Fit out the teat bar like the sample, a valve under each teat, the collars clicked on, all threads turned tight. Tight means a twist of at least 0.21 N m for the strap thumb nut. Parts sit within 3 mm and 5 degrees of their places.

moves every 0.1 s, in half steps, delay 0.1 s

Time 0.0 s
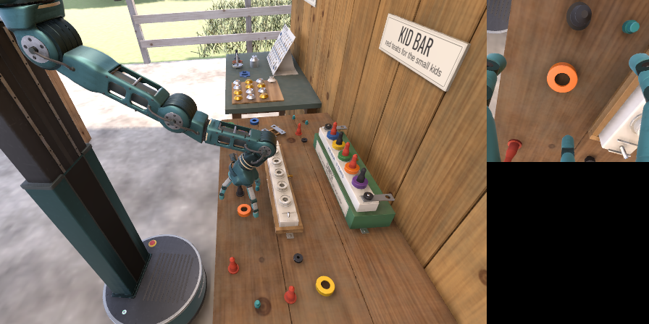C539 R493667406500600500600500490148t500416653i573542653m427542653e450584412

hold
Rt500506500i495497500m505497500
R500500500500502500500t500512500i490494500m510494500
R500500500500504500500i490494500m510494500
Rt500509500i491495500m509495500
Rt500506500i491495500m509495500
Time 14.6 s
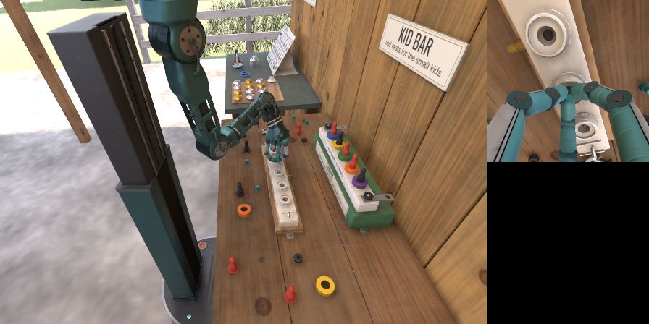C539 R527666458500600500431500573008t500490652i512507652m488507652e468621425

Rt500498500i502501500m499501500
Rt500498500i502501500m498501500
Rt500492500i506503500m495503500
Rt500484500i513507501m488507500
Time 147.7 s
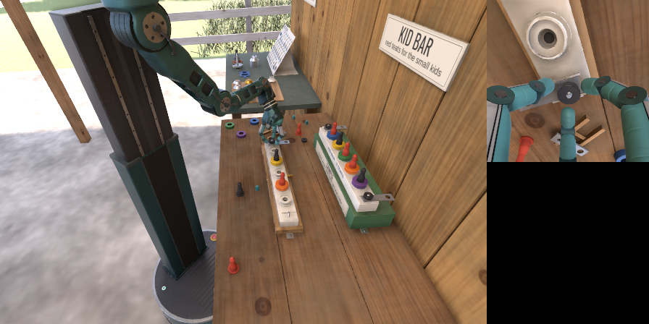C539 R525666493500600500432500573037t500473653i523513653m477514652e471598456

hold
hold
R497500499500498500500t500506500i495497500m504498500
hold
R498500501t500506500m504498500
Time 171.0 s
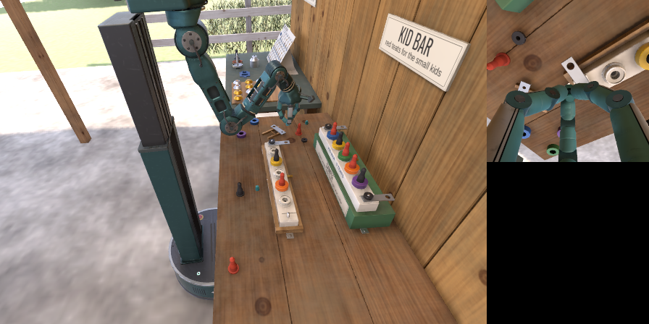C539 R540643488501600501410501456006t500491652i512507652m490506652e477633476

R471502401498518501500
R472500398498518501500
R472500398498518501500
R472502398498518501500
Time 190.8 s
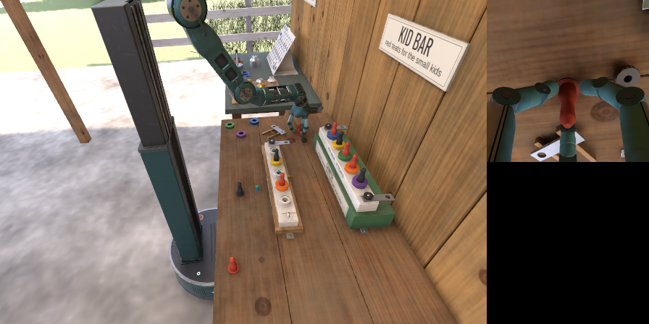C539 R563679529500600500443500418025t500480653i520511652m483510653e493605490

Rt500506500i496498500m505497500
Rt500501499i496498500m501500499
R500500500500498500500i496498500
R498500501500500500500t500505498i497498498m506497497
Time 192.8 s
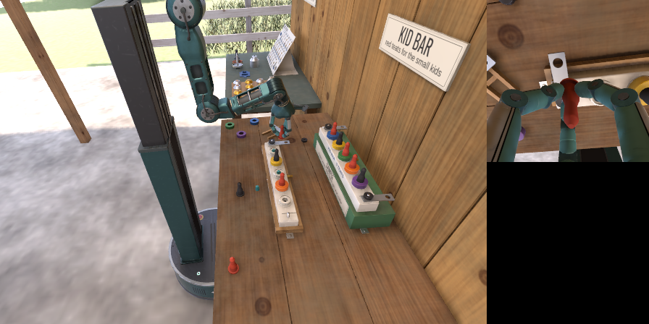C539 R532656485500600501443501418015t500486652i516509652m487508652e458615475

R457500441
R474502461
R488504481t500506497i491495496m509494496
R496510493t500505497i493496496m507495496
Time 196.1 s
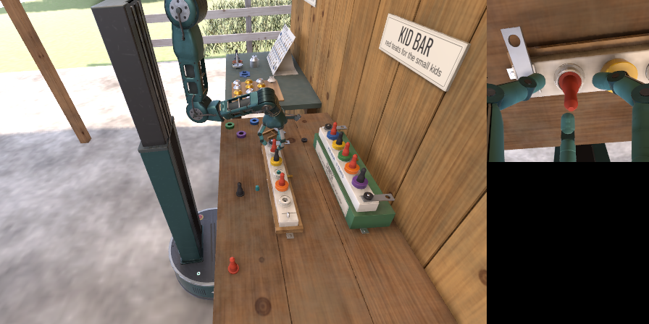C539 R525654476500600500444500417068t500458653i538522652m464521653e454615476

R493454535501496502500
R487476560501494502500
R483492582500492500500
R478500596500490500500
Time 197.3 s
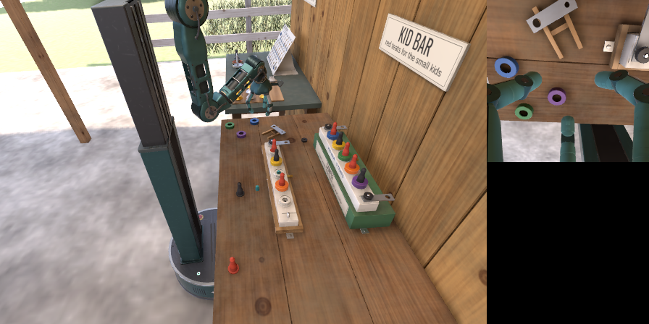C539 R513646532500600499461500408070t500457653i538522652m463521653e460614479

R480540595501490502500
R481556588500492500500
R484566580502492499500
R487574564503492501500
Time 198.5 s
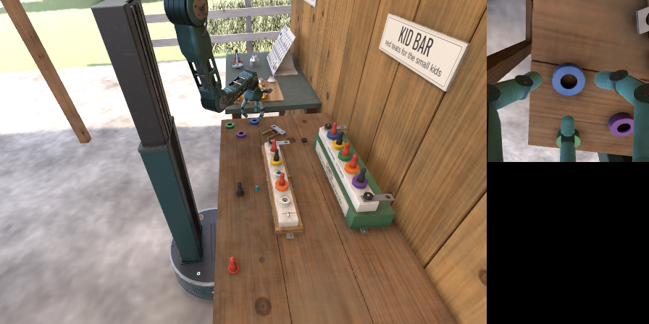C539 R506671562500600500470500404070t500457653i538522652m463521653e465613490

R503544496t500505500i496498500m505497500
R501548497t500505500
R502540499t500506500i496498500m505497500
R500522500502498499500t500506500i496498500m505497500
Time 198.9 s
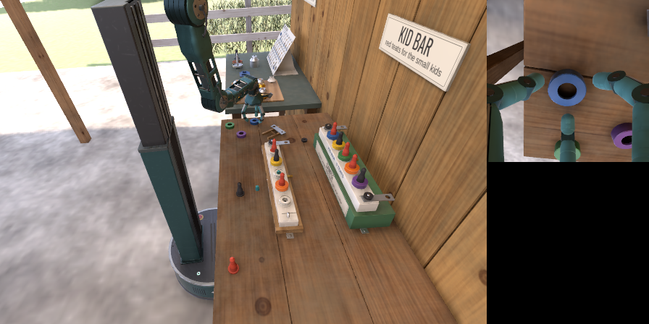C539 R507679561500600499470499405061t500461653i535520652m467519653e466613490

R500506500502496499500t500506500i496498500m505497500
R500500500500498500500t500506500i496498500m505497500
R500500500500502500500t500506500i496498500m505497500
R500500500t500506500i496498500m505497500
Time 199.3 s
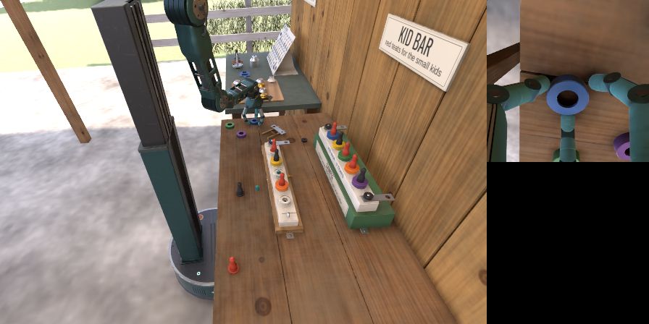C539 R507681561500600500471500404049t500469653i531518652m472516653e466613490

R500500500500498500500t500501500i496498500m501500500
Rt500516493i481489492m520488490
R500498500500502500500t500531484i463479478m537478475
R500484500t500541473i452473461m548473458
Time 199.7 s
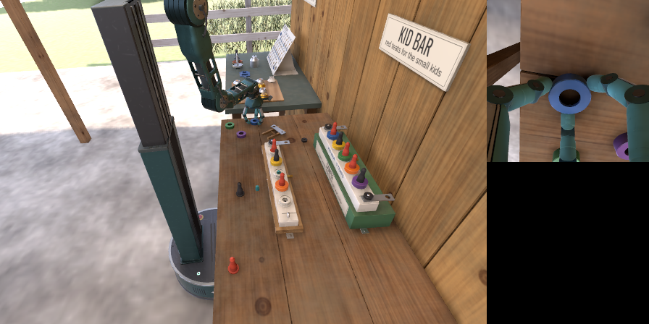C539 R507681561500600500472500404044t500472652i529517652m475515652e466613490

R499466498t500540474i453473462m546473460
R501438493t500538475
R505416482t500538476
R507410461t500537477
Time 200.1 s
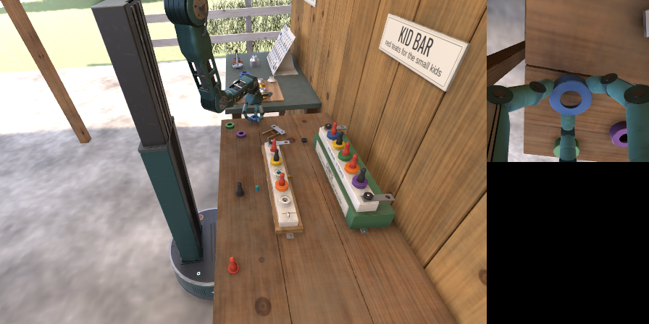C539 R507671561500600501471501404041t500474651i528516651m475514652e465613488

R512414443498502501500
R515422430
R518430420
R520446410
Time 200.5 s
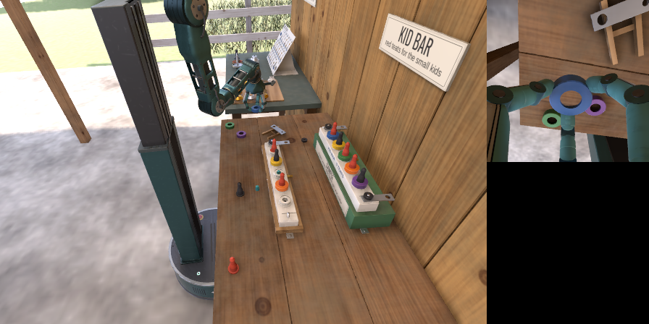C539 R510652547500600501470501405041t500474651i528516651m475514652e462614482

R521462403498502501500
R521482398
R524496395
R525502392
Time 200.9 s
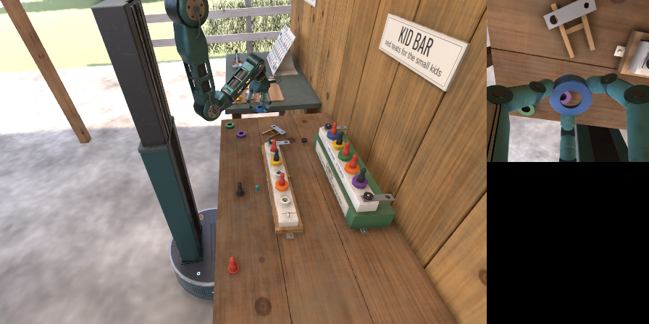C539 R514645526500600501469501405041t500474651i528516651m475514652e457615476

R524502395498502501500
R524502395
R524500395
R524500395499502498500
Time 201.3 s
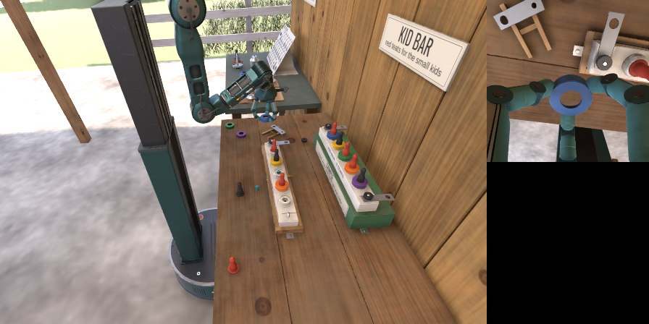C539 R519645502500600501468500405041t500474651i528516651m475514652e455615475

R525502396
R521502407i453474462m547474460
R517500422i453474462m547474460
R513500449i453474462m547474460
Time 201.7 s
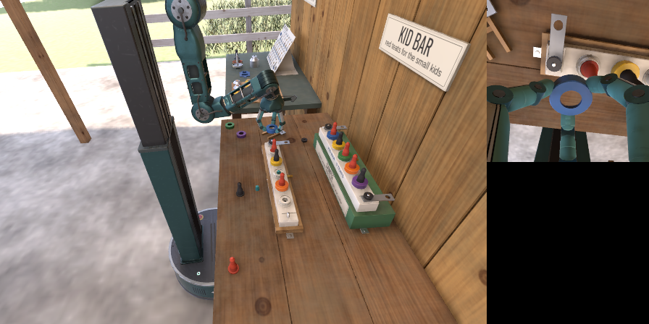C539 R524645481501600501467501405041t500474651i528516651m475514652e459615474

R506504472498502501500i453474462m547474460
R504510489i453475462m547474460
R501516497498500501500i453475462m547474460
R500512500i453475462m547474460
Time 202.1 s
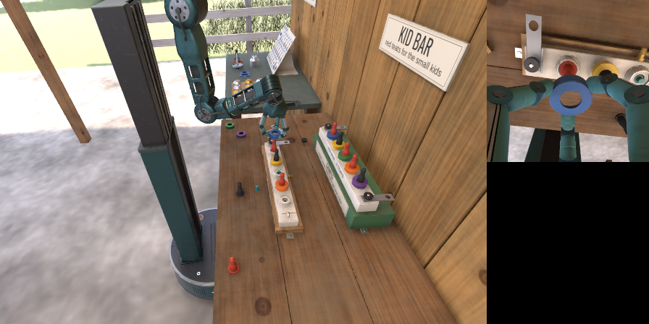C539 R525647476500600500467500406041t500474651i528516651m475514652e460615474

Ri453475463m547474460
Ri453475463m547474460
Ri453475463m547474460
Ri452475463m547475460
R498502505i452475463m547475460
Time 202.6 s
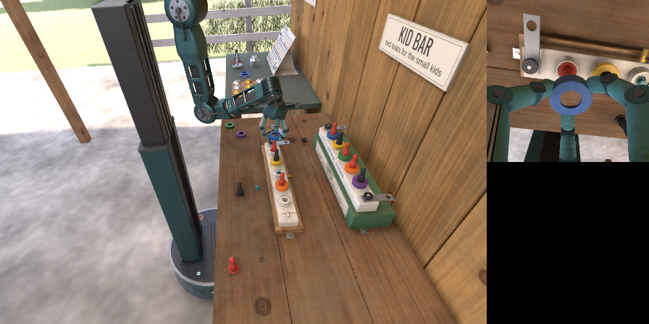C539 R525648475500600500467500406041t500474651i528516651m475514652e460615474

R497506508i452475463m547475460
R498520505i452475463m547475460
R499538503t500537478i452475463m547475460
R500550500i452475463m548475460
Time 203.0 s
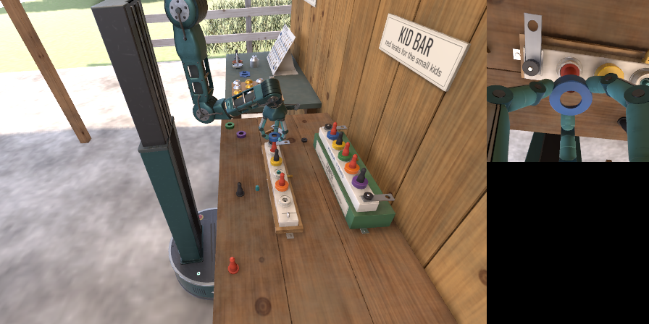C539 R525653477500600500467500406041t500474651i528516651m475514652e458615475

R500554500i452475463m548475460
R500550500i452475463m548475460
R500544500i452476463m548475460
R500534500i452476463m548475460
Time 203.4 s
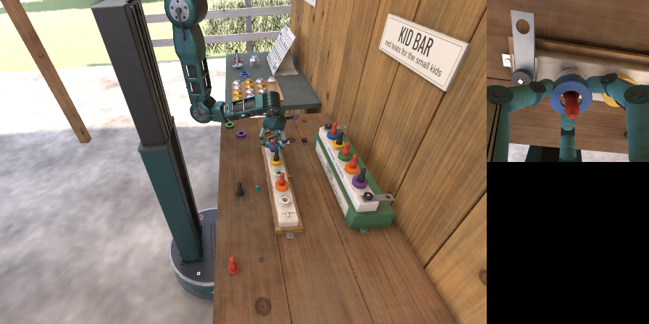C539 R525664477500600500467500406041t500474651i528516651m475514652e456615475

R500528500i452476463m548475460
R500526500i452476463m548475460
R500524500i452476462m548475460
R500520500i452476463m548475460
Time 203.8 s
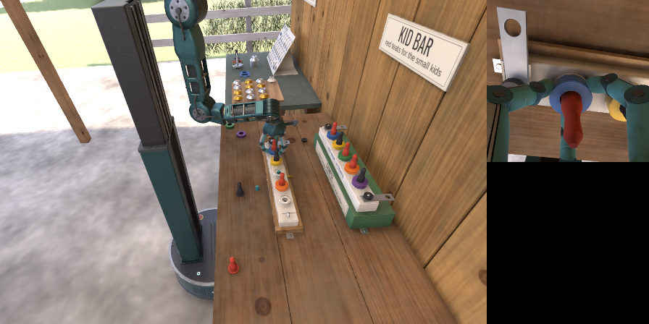C539 R525669477500600500467500406041t500474651i528516651m475514651e455615475

R500524500i452476463m548475460
R500528500t500538476i454474464m546473461
hold
R500518500
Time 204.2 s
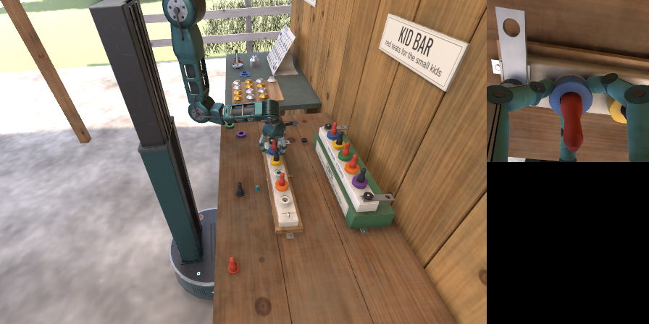C539 R525669477501600500467500406041t500474651i528516651m475514651e455614475

R500508500
R500500500
R500492500
R500492500
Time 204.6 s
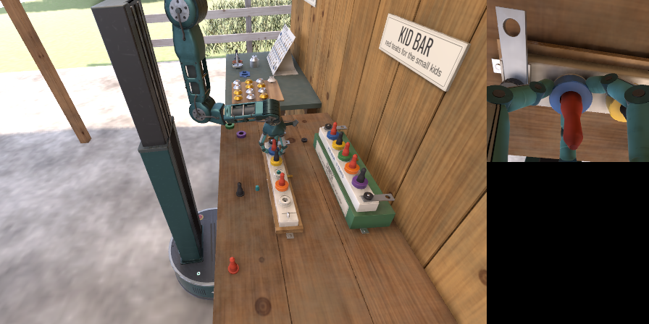C539 R525669477500600500467500406041t500474651i528516651m475514651e455615475

R500492500
hold
hold
hold
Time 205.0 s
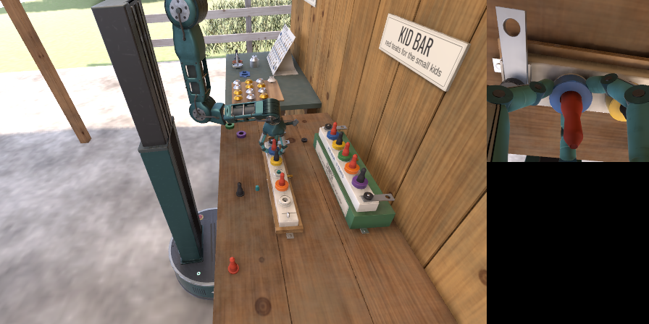C539 R525668477500600500467500406041t500474651i528516651m475514651e455615475

hold
R500500500t500521490i473484486m527484485
R500502500t500499500i499500500m501500500
R500502500500498500500i501500500m499500500
Rt500499500
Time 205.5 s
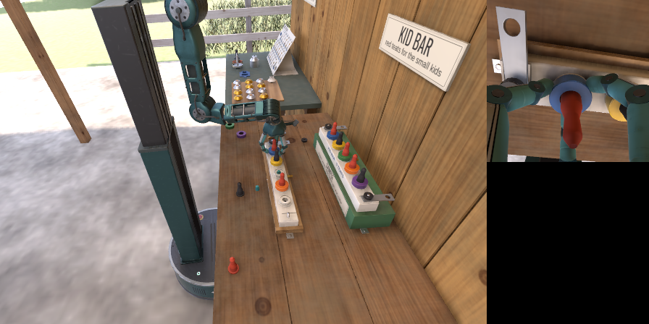C539 R525668477500600500467500405046t500471651i530517652m473515652e455615475

Rt500499500i501500500m499500500
R498500501499502498500t500498500i501501500m499501500
R498488501500502491500t500491500i506503500m493504500
R497474499502500481500t500491500i507504500m493504500
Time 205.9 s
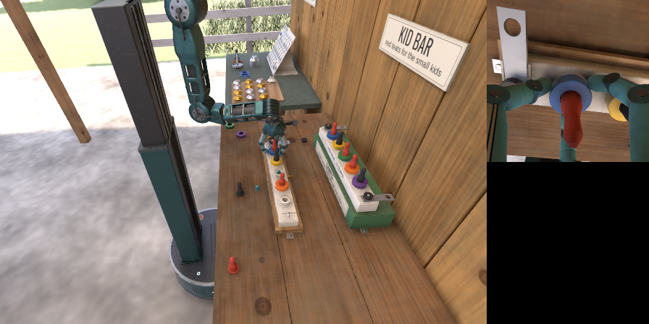C539 R525667477503600500467501406051t500468652i532518652m471517652e454615476

R496454500500496478500t500493501i505503501
R496436500499488476500i501500501
R497424504496472473500i498499501
R499424507489454470500
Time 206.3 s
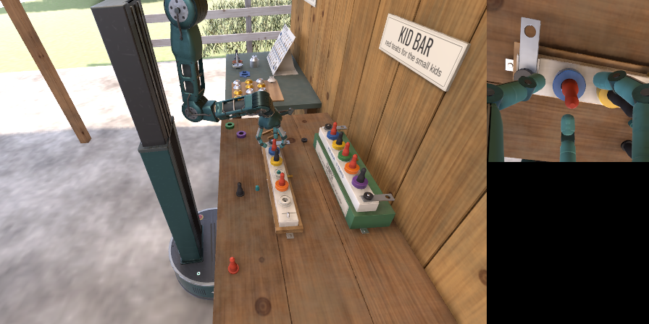C539 R525654477522598501478505403063t500461652i536521653m465520652e447614478

R504430516483436466500
R503442525477424462500m501500500
R503462534472418461500
R505480542469418460500
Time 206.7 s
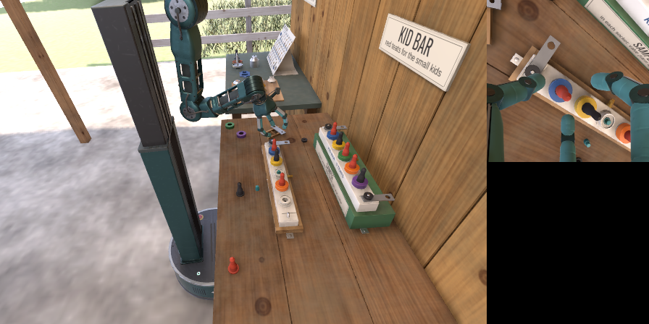C539 R526641482548588504532487406062t500461652i534520653m466520652e445614478

R509494545467422461500
R509500545463424462500
R509502545459426467500
R511500544456428470500
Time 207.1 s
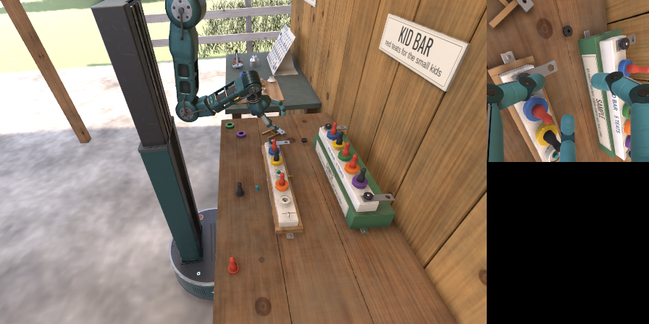C539 R528640492566574515568451446062t500461652i534520653m466520652e442613475

R511500544455432471500
R511500546455434471500
R510500547452434475500
R511500546449434478500
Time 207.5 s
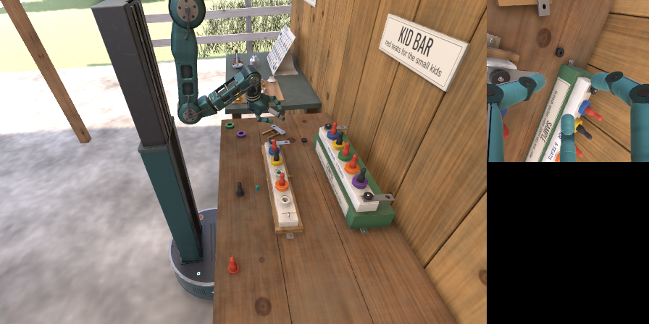C539 R531640503570567526568427505062t500461652i534520653m466520652e444614472

R511500544447436479500
R511500544447436479500
R511500546446434482500
R513498545445434487500
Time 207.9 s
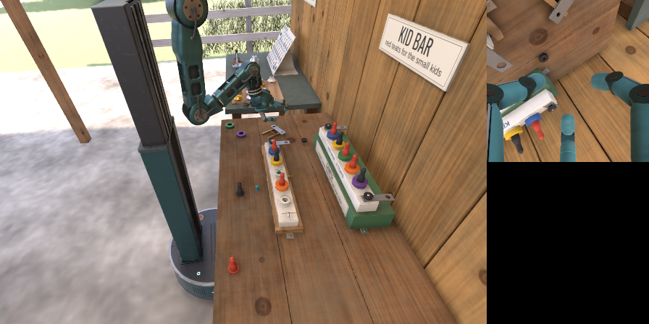C539 R533640513565568533539433563062t500461652i534520653m466520652e451614472

R513500545442434491500
R512504547442430495500
R512514547442426504500
R514526547441424511500
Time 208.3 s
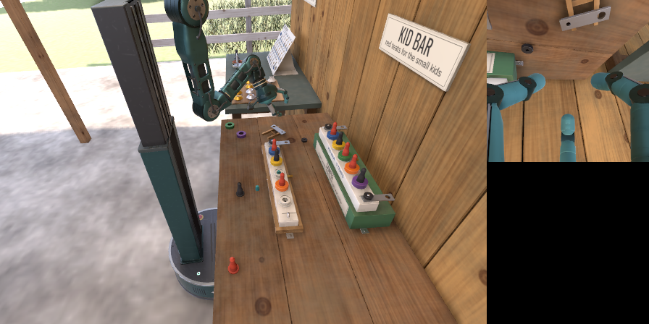C539 R535642523550581531493468594062t500461652i534520653m466520652e461614480

R514544547444422512500
R512558547448418512500
R511564544454418516500
R511568539460420518500
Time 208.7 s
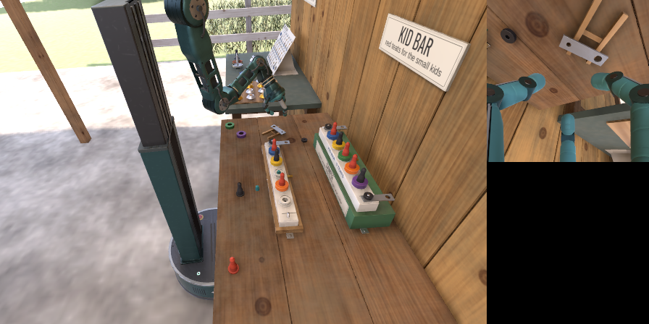C539 R538654533524595518439501579062t500461652i534520653m466520652e469612489

R509566531467432519500
R506558521475448521500
R504542512483468520500
R503526505488486517500
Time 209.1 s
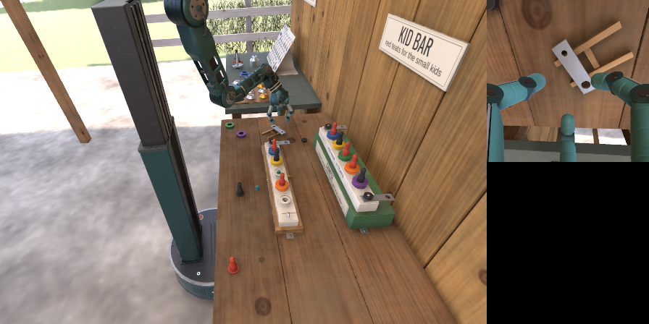C539 R539666538505600503412503548062t500461652i534520653m466520652e475610496

R501512502494496510500
R499502498497500504500
hold
hold
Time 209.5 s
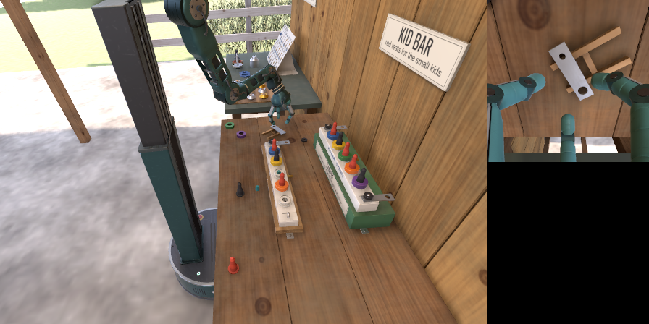C539 R539668538500600500411500546062t500461652i534520653m466520652e478609498

R500518500t500503500i497498500m502499500
R500536500t500504499i494497498m505497499
R500538500t500518494i477487491m522487492
R500530500t500501500i499499500m502499500
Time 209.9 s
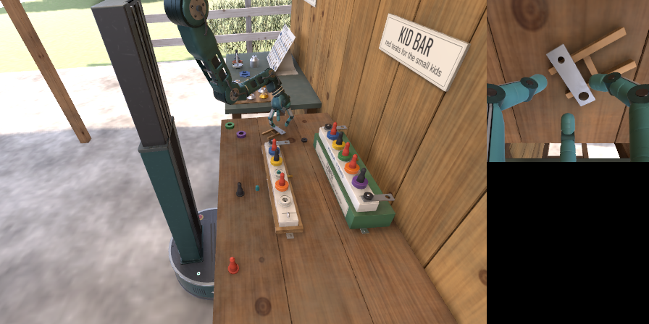C539 R539674538500600500411500546047t500467651i527516651m472516651e478608498

R501524502t500512497i485491495m514492495
R504522503t500492503i510506504m490506504
R506516504m493504503
R509512505
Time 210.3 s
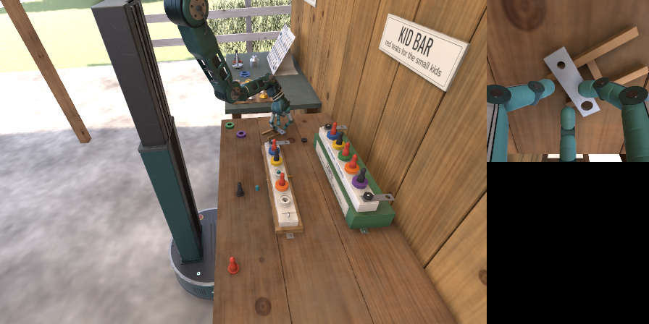C539 R540678539500600500411500546042t500468652i522513649m474515651e479608500

R512514505i511506504
R512514505i510506504
R509514505i509505505
Ri508504504
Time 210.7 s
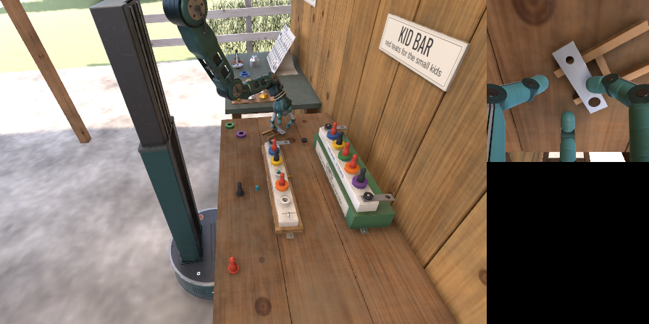C539 R542678540499600500411500546053t500465652i530517650m470517653e482606502

Ri507504505
hold
R498514496
R498508496i505503504
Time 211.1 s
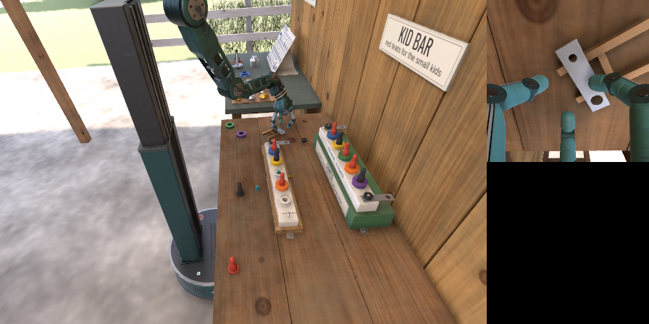C539 R542677540499600500411499546053t500465652i531518652m470517653e482606502

R496500497
R493496495
R489494492
R484494490i501501500
